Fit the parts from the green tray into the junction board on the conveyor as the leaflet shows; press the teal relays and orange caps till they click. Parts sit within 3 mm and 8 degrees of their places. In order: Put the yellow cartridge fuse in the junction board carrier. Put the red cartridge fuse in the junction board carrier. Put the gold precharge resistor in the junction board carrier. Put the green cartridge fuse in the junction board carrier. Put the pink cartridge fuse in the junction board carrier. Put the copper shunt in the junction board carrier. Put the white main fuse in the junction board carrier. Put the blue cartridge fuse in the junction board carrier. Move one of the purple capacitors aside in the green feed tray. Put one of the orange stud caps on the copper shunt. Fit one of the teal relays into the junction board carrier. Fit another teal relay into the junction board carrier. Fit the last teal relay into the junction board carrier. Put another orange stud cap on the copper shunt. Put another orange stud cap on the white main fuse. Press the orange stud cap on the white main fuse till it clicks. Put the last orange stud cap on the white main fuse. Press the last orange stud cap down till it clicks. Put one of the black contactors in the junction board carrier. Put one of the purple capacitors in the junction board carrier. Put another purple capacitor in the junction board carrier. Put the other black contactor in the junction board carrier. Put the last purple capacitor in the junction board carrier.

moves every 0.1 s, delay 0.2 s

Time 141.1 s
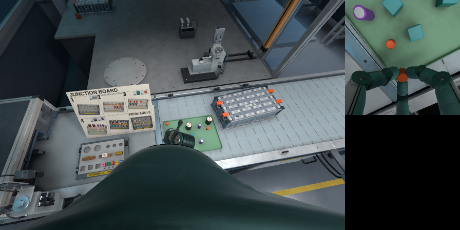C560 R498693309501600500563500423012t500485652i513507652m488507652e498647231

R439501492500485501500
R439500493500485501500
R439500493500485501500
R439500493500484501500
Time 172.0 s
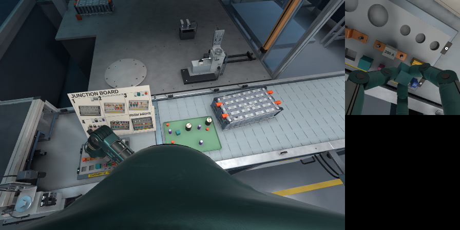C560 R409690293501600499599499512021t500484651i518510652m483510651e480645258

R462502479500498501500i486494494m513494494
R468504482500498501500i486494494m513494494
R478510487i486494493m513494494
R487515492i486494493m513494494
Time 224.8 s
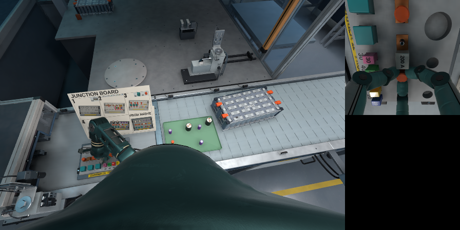C560 R415702299500600500535500594012t500485652i512507652m488507651e470638271

Rt500499500i501500500m500500499
Rt500499500m499500500
R500498500500499500500t500498499i501500499m499500499
Rt500498499i501501499m499501499
Rt500497499i502501499m498501499
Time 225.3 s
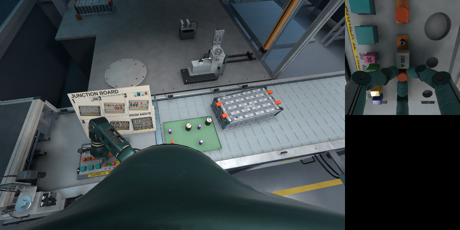C560 R415701300500600500535500594016t500483653i514508653m486508652e469637272

R501499500500501500500t500497500i502501499
R503493501500503500500i502501500
R507487502500505500500i502501500
R517487504500512500500i502501501m499500501
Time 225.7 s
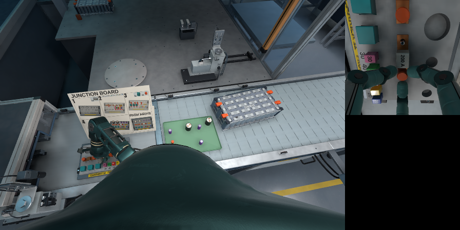C560 R415700300500600500535500593021t500480652i516509651m484509651e470638271

R529491506500520500500
R539495509500526500500m498501502
R544498511500530500500m499501501
R546500511500532499500
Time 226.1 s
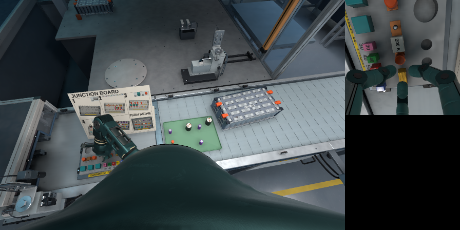C560 R424695302500600500555500583023t500480652i518510652m483510652e480643267

R547501511500533499500
R547501512500533500500
R547500512500533500500
R548500512501533499500
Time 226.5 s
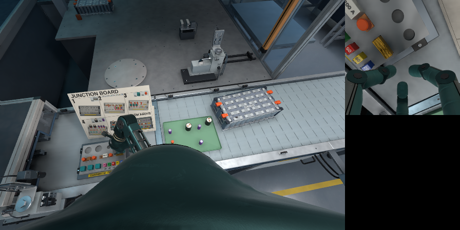C560 R444695307500600499588501547024t500480652i518510652m482510653e493647257

R548501512501533499500
R548501512500534499500
R548500512500534499500
R547500512500533498500
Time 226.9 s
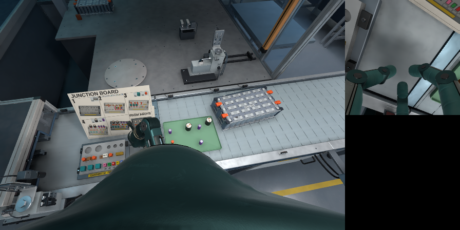C560 R465695312499600500600501499024t500480652i518510652m482510653e499648248

R545501512500531498500
R542501511501529499500
R538500510501526499500
R532500508500522499500
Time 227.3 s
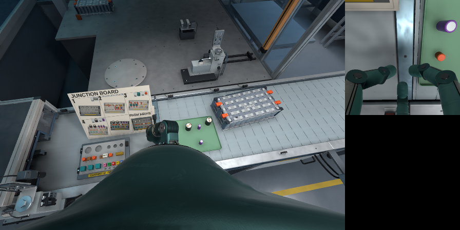C560 R485695317499600499588501452024t500480652i518510652m482510653e500648243

R526500507500518499500
R520501506500514498500
R514500504500510499500
R508500502
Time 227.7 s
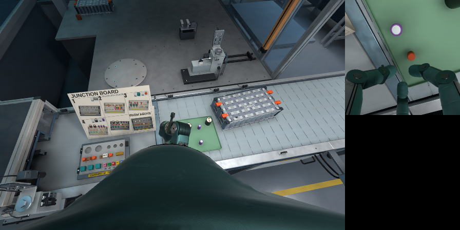C560 R499695320499600500567500426024t500480652i518510652m482510653e500648243

hold
R500500500500500499500
hold
hold
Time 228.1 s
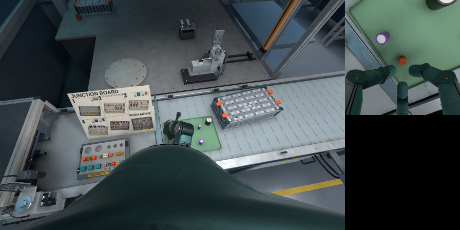C560 R501695321500600500564500423024t500480652i518510652m482510653e500648244

R500511500
R500522500
R500527500
R500527500501500500500
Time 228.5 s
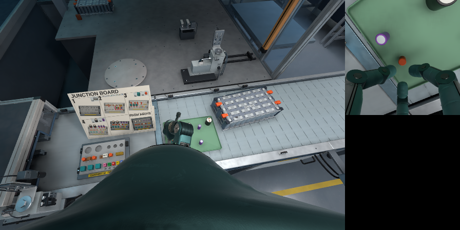C560 R501699321500600499564499423024t500480652i518510652m482510653e500648243

R500521500
R500515500
R500508500
hold
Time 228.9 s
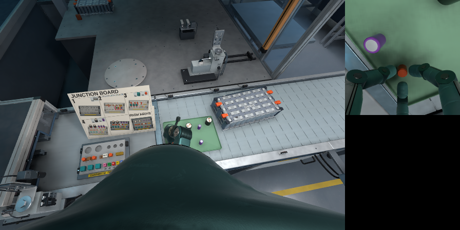C560 R501709321500600500564500423024t500480652i518510652m482510653e500648243

hold
hold
Rt500504501i496498500m504497500
hold
Rt500504500i496498500m505497500
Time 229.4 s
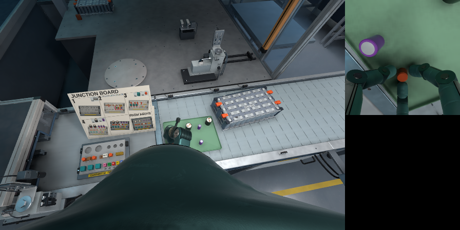C560 R501710321500600500564500423023t500480652i517510652m483510653e500648242

Rt500506500i496497500m505497500
Ri495497500m505497500
Rt500503499i496498498m504498498
Rt500506496i491495494m509495494
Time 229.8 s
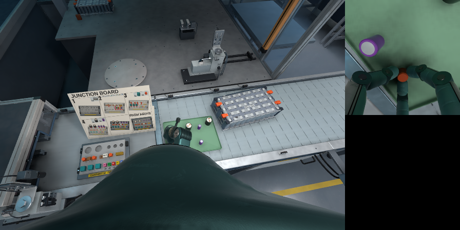C560 R501710321500600500564500423014t500485654i514508654m487507654e500648242

Rt500510494i486492491m514492491
R500496500t500511494
R500487500
R498478500500499500500
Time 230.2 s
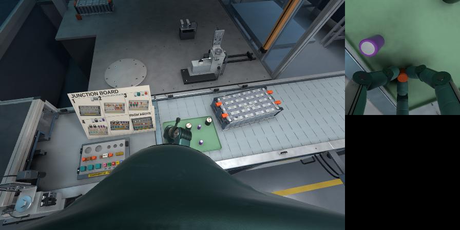C560 R501709321500600500564500423012t500486652i513507652m488507652e500648242

R495473499500498500500t500509495
R485473497500495500500
R471478493499491500500
R457487490499488500500
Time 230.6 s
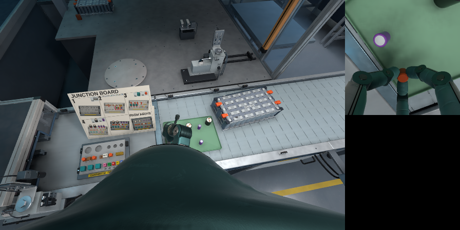C560 R496698320500600501568500426012t500486652i513507652m488507652e499648242

R448495487500485500500
R443499486500483501500
R441500486500482501500
R440500486500482501500
